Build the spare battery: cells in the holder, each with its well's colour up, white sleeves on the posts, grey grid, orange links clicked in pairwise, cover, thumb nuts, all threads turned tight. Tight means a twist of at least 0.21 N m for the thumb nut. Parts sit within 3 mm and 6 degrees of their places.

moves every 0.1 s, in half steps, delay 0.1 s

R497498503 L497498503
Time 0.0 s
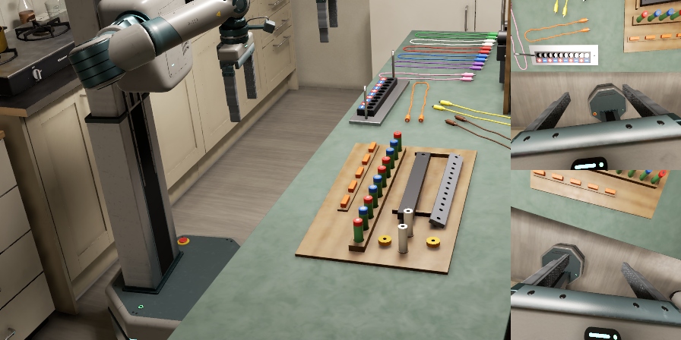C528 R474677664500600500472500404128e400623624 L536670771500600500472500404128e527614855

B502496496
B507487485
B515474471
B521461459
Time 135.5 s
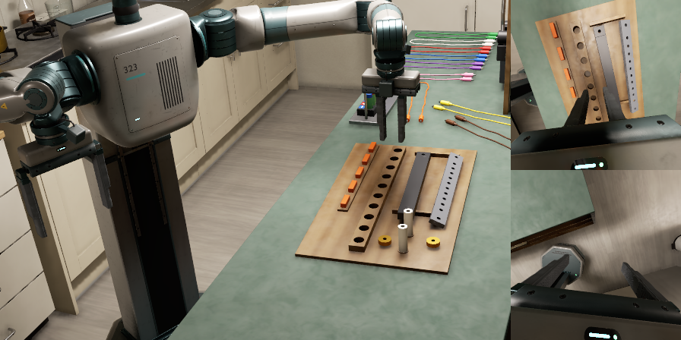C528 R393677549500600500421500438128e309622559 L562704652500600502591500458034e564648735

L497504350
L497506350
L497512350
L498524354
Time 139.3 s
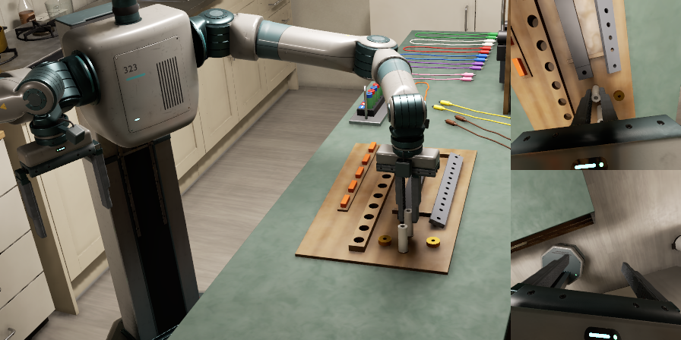C528 R393677549500600500421500438128e309622559 L562729602500600500591500458018e558661688

L502440513e507464507
L503424528
L508418561
L512424595
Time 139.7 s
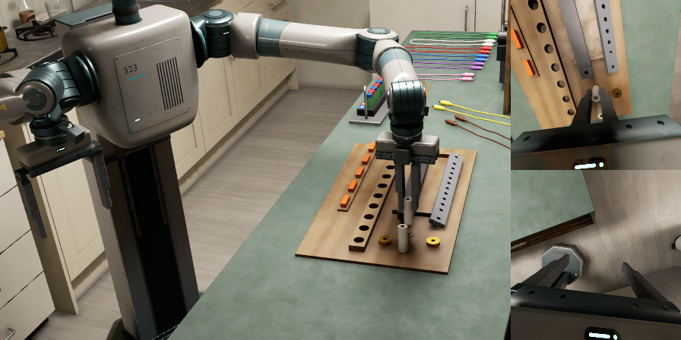C528 R393677549500600500421500438128e309622559 L563720604500600500591499458018e559656689

L517438624
L519454642
L519466651
L518472655
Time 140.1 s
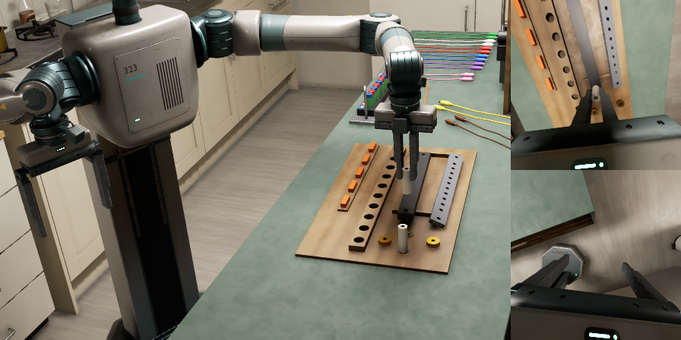C528 R393677549500600500421500438128e309622559 L565711622501600499591499458018e563651705

L519478657
L519478657
L519480657
L519480657
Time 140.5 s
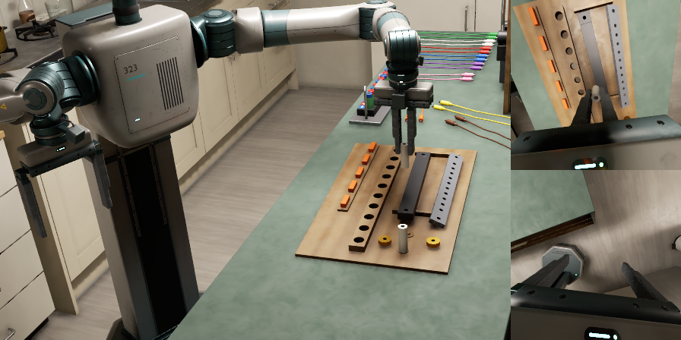C528 R393677549500600500421500438128e309622559 L568707647500600499591499458018e565650729

L518480655
L518480655
L519478654
L518480655
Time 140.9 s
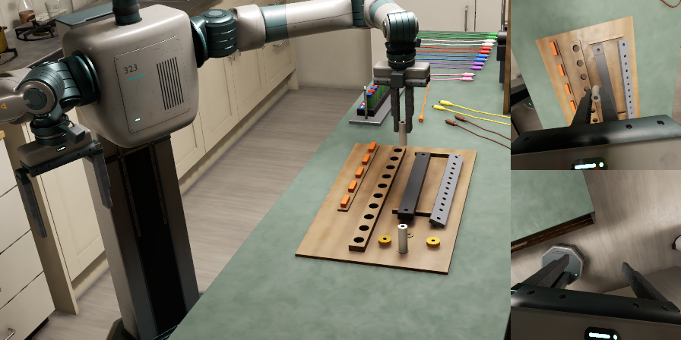C528 R393677550500600500421500438128e309622559 L572704671500600499591499458018e561648752

L518478655
L518478655
L519478654
L519480654
